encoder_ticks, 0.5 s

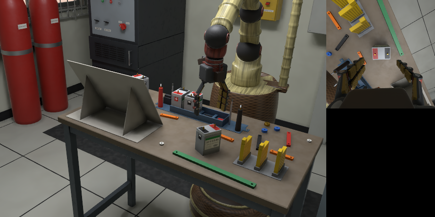R joints -3 20 20 77 -1 63 -53, 688 30 175, -1 -2 -100, 83 -55 0, 102. Torso joints 186. Base. Camera 1799 413 713, -80 -42 -42, -47 88 2
2011,2277,2275,2921,2035,2765,1449,102,186,0,0,2048

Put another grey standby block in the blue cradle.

2001,2305,2291,2913,2035,2721,1462,102,186,0,0,2048
